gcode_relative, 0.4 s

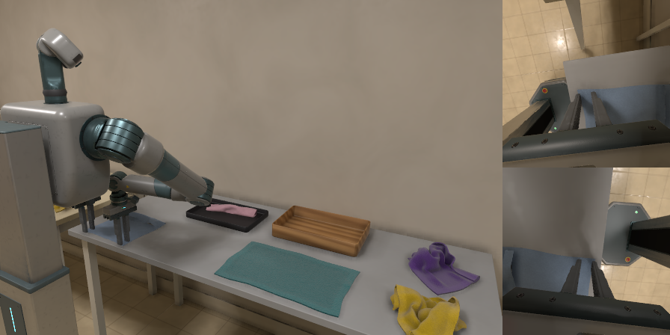R 305 66 813, 0 0 -100, -100 8 0, 25. L 312 290 813, 0 0 -100, 100 -1 0, 25. Base. Camera -642 -1046 1532, 85 45 -28, 47 -88 1

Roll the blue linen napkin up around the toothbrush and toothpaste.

T1 G91 G1 X4.2 Y-0.2 Z-1.0 A-0.1 B0.1 C0.0 S15.8
T2 G91 G1 X4.0 Y-0.6 Z0.0 A0.0 B0.0 C0.0 S16.2
